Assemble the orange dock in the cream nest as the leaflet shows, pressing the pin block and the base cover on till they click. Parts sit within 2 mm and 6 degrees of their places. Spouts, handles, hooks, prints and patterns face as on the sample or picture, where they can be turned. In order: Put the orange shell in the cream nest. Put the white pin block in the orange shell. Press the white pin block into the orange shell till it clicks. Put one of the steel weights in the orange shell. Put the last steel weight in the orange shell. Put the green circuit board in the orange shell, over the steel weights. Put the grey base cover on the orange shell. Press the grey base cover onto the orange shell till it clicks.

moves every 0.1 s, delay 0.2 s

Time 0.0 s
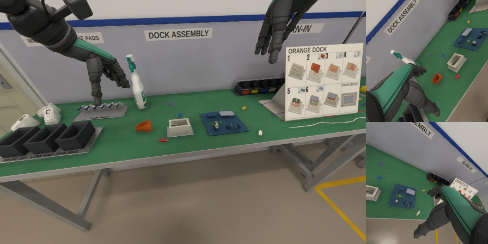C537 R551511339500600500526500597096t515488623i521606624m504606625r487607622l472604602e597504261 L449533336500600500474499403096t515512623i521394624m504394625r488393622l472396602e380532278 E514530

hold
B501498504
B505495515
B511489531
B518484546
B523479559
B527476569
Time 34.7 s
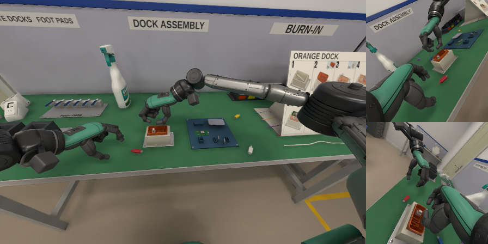C540 R474575342474596493404473493006t517532607i518562608m507543574r490540566l479539560e582533308 L443583319526594522462531413053t515487624i524420625m506419625r490460566l479461559e372542218 E486533

R500500500t502501500i499502501m500500501
Rt520510502i499511507m499501512r500499504
Rt539527497i499542510m497520541r499504528l500499510
Rt545543485i505566498m495569549r494541553l494515536
Rt529553472i508565483m498602520r490593536l483555541
Rt504550467i509541479m501587492r490599505l478580516
Rt491533478i506517486r498567480l483567493
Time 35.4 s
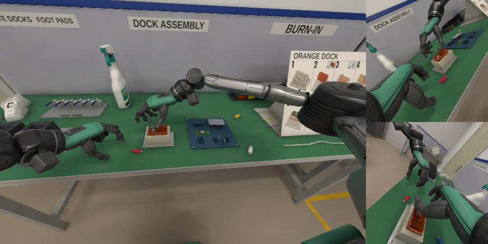C540 R474575342474596493404473494021t561562602i519615616m503581625r487556609l478543584e582533308 L443583319526594522462531413053t515487624i524420625m506419625r490460566l479461559e372542218 E486533

Rt487516489i502503497m501512491l494529487
Rt493499503i496483515m500486509r503500499l501508494
Rt495482511i491450529m499440518r502468518l503489508
Rt488467513i492422526m501405490r505419510l510452512
Rt476456506i496424511m502415457r507405471l517424488
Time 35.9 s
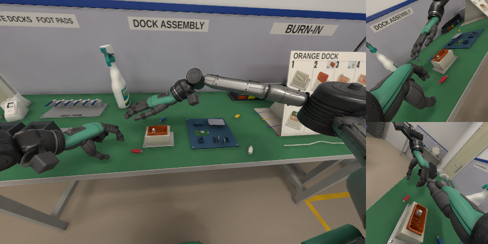C540 R474575342474596493404473493020t556601576i523633607m504639614r483640602l459617590e582533308 L443583319526594522462531413053t515487624i524420625m506419625r490460566l479461559e372542218 E486533

Rt471458496m500454452r506432451l515436464
Rt479471496i500484497m500488474l513469458
Rt488487496i500497499
Rt493497497i500497499m501500496r500500494
Rt497498498r500501496l500500497
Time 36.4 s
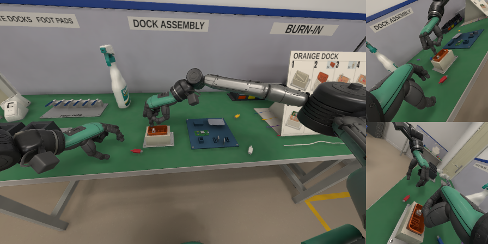C540 R474575342474596493404473494000t527547583i517552626m506544578r490540571l477539564e582533308 L443583319526594521462531413053t515487624i524420625m506419625r490460566l479461559e372542218 E486533

R500502499
R500505499t499499499
R500506500
R500505500500500501500t499500500
hold
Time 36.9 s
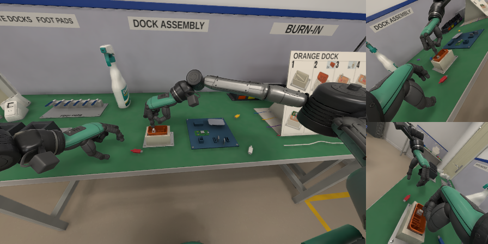C540 R474576341474596493404473494000t522544580i517547624m507544575r490541566l478539559e582534308 L443583319526594522462531413053t515487624i524420625m506419625r490460566l479461559e372542218 E486533

hold
hold
R500503500
R500507500
R500510500
R500510500
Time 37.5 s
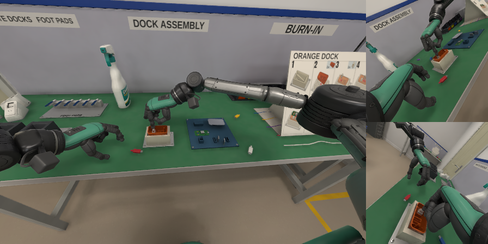C540 R474577341473596493404472493000t521544580i517547624m507544575r490541566l478539559e582535308 L443583319526594522462531413053t515487624i524420625m506419625r490460566l479461559e372542218 E486533

R501513499
R501516499
hold
Ri500503501
hold
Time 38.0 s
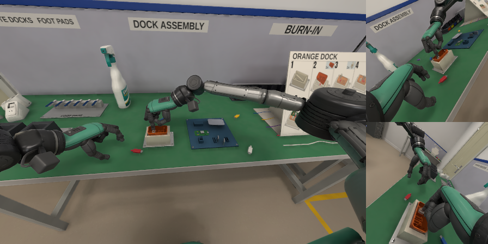C539 R474579342472596494404471494000t521544580i517546624m507544575r490541566l478539559e582536308 L443583319526594522462531413053t515487624i524420625m506419625r490460566l479461559e372543218 E486533

hold
Ri499503501
R501516500i499504501
R500518500
R500519500
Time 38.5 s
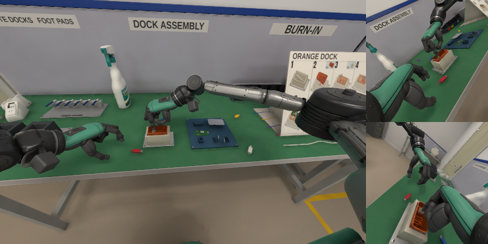C539 R474579342472596494404471494000t521544580i518547624m507544575r490541566l478539559e582536308 L443583319526594522462531413053t515487624i524420625m506419625r490460566l479461559e372543218 E486533

hold
hold
R501513500
R501507500i499505502
R500497500500500499500i499506502
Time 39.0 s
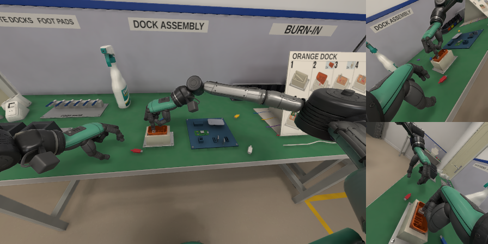C539 R474579342471596494404471494000t521544580i518546624m507544575r490541566l478539559e582537309 L443583319526594522462531413053t515487624i524420625m506419625r490460566l479461559e372543219 E486533

R500488500500500500500e502492499
R499483500e500490500
R499484499i499500500
R500491499i500497499
R500496500500500501500i501496499
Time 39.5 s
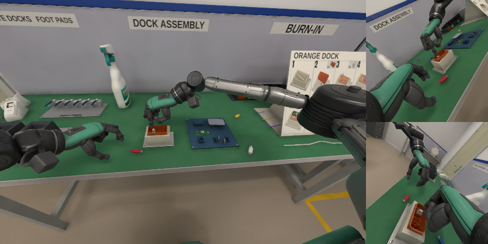C540 R474575341472596494404472494000t521544580i517552626m507544575r490541566l478539559e583534307 L443583319526594521462530413053t515487624i524420625m506419625r490460566l479461559e372542218 E486533

hold
L500500500
R500500499
Rt500500502i499503501
Rt499499515i498514503
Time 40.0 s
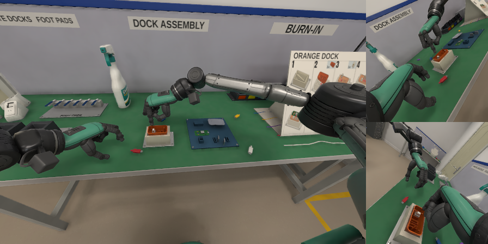C540 R474573342471596494405471494000t521544580i517548625m507544575r490541566l478539559e583533307 L443583319526594521462531413053t515487624i524420625m506419625r490460566l479461559e372542218 E486533

Rt497483537i497535504
Rt495455541i498545501l501500500
Rt495448528i499543497
Ri501525496
Rt499481498
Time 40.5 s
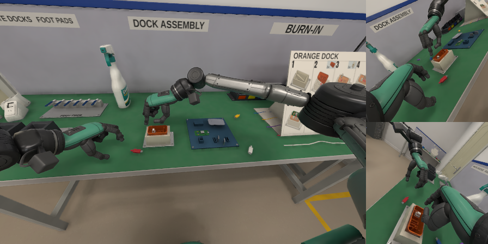C540 R474573341471596494405471494016t518530615i515577629m507544575r490541566l478539559e583533308 L443583319526594522462531413053t515487624i524420625m506419625r490460566l479461559e372542218 E486533

Rt500493498i500508498
Rt500496499
hold
R502500500t500507501i500497501
R509501499500501499500t500511501i500491501
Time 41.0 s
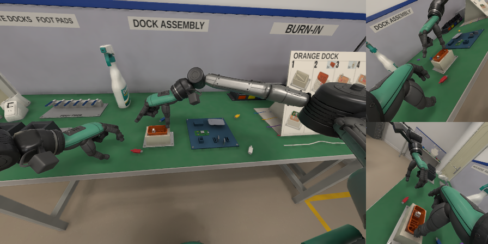C540 R474573341471596494405471494071t515488623i515604624m507544575r490541566l478538559e583533308 L443583319526594522462531413053t515487624i524420625m506419625r490460566l479461559e372542218 E486533

R517502499501503499500t500512501i500488501
R525503498501504498500t500510499i500489498
R530504498500505498500t500511493i500490491
R532504497500505498500t500513485i500488484e526495484
R532504498500505498500t501511484i501489484
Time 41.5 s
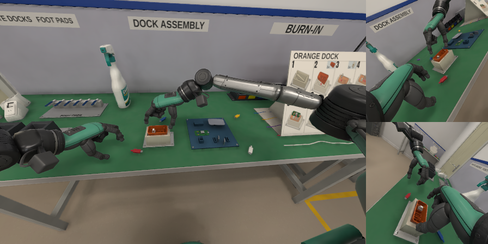C540 R481574341473596496404473497049t515503624i515590625m507544575r490541566l478538559e588533305 L443583319526594521462531413053t515487624i524420625m506419625r490460566l479461559e372542218 E486533

R531504498500505498500t501508488i502490490
R532505497500505497500t501510495i502490497
R532504497500505497500t501510498i501490500
R532503498500505497500t501512499i501488500
R531504498500505498500i501489500
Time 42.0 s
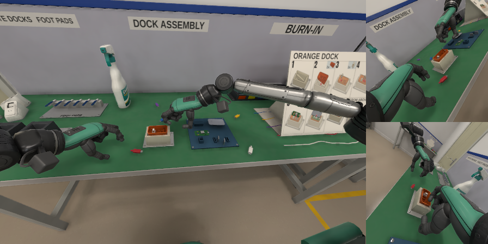C540 R497576340476597498403476506023t517520607i517572608m507544575r490541566l478538559e600533296 L443583319526594521462531413053t515487624i524420625m506419625r490460566l479461559e372542218 E486533

R531504498500505498500i501495500
R531504498500505498500t500504500i500496500
R532504498500504498500t500506500i500498500
R532505497501504497500t499496500i500497499m500500499r500500499l501501500
R532504498501505497500t500496499i501497499m500500498r500500498l501501498
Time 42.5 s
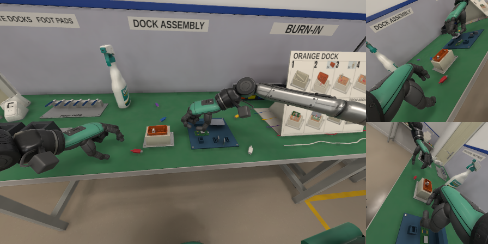C540 R513578338479598500403479515006t517531606i518560608m507544574r490541566l478538559e610534286 L443583319526594521462531413053t515487624i524420625m506419625r490460566l479461559e372542218 E486533

R531504498500505498500t500502500i500499500m499500500r500499500l501500500
R531505498500505498500t501503500m500500501
R530507497500505498500r500500501l500500501
R530509497500505498500t500502500
R529513498500504498500t500500499i500499499m500500499r500501499l500501499
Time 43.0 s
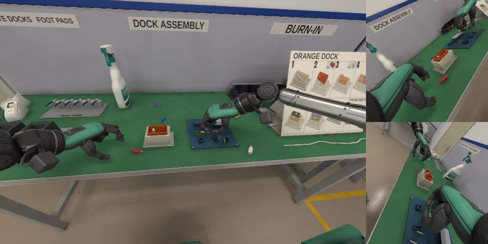C540 R529581337483599503404483522003t517533606i518558608m506544574r490540566l479539559e618535274 L443583319526594521462531413053t515487624i524420625m506419625r490460566l479461559e372542218 E486533

R527515499500504498500t500501500i500501500m499500500r501500500l500500501
R523515499500504498500t500502500r500499500
R519512499500503498500i500501500m500500501r500500501l500500501
R511507499
hold
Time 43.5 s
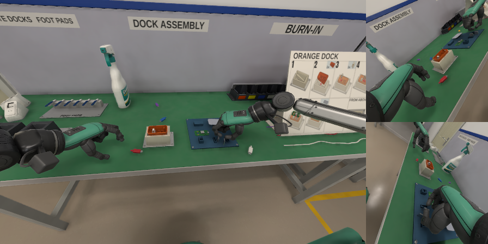C540 R542587336486599504406486530002t518534606i518559608m506544574r490540566l479539560e622535264 L443583319526594521462531413053t515487624i524420625m506419625r490460566l479461559e372542218 E486533

hold
hold
R500503500
R500506500
R500508500500499500500
R500507500
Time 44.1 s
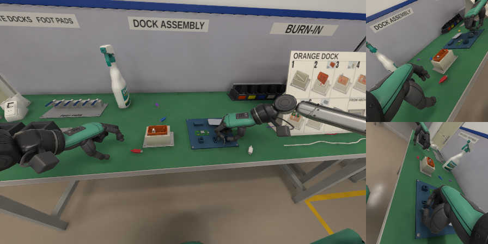C540 R545589336487599504406486530001t518535606i518559608m506544575r490540567l478539560e623535262 L443583319526594521462531413053t515487624i524420625m506419625r490460566l479461559e372542218 E486533

hold
hold
R500500500
hold
hold
Rt500504500i500495500
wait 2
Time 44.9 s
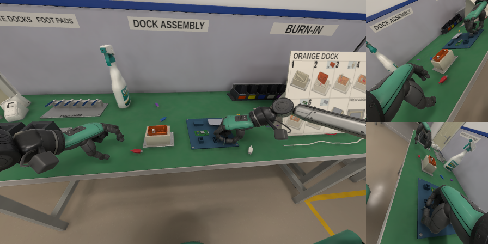C540 R544592336487599504405486529001t518535606i518559608m506544575r490540567l478539560e623536263 L443583319526594521462531413053t515487624i524420625m506419625r490460566l479461559e372542218 E486533

Rt500502500i501495500
Rt500503500
hold
Rt500500499i500499499m500500499r500500499
Rt500501498i500498498m500500497r500500497l501500498
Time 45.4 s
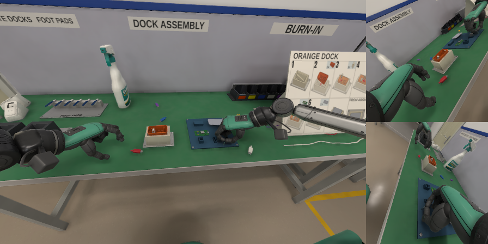C540 R544592336487599504405486529000t518539607i519553608m506544575r490540567l478539560e623536263 L443583319526594521462531413053t515487624i524420625m506419625r490460566l479461559e372542218 E486533

Rt500502498i500497498
Rm500500497r500500497l501500497
Rm500500497r500500498
R500498500
R500492500
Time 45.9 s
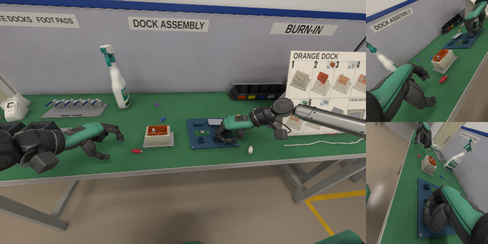C540 R544592336487599504405486529000t517539606i519553608m507544572r490540564l479539558e623536263 L443583319526594521462531413053t515487624i524420625m506419625r490460566l479461559e372542218 E486533

R500483500
R499471500
R495464500500499500500
R480468501498497500500
R464478503495495500500t501503499r500501499l500501499
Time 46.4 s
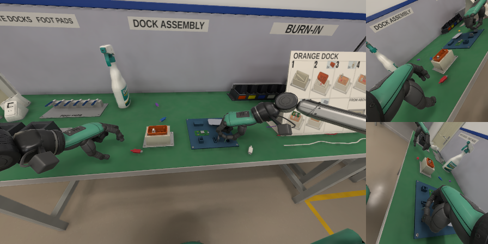C540 R544586336487599504405486529000t517539606i519552608m507544569r490540563l479539557e623535262 L443583319526594521462530413053t515487624i524420625m506419625r490460566l479461559e372542218 E486533

R452490504493494500500e481493545
R447497505493494500500
R446500505494494500500
R446501504494493500500
R446501505494493501500
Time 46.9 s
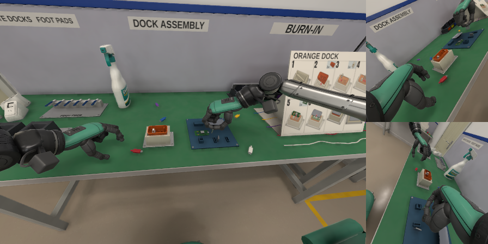C540 R527576338487599496403488523000t517539607i519553608m507544569r490541562l479540556e616532278 L443583319526594521462530412053t515487624i524420625m506419625r490460566l479461559e372542218 E486533

R445501505493494501500
R445501505493494501500e455498538
R446501505494494500500e454498533
R449500505495494500500e454499528
R453500504495494501500e456502523
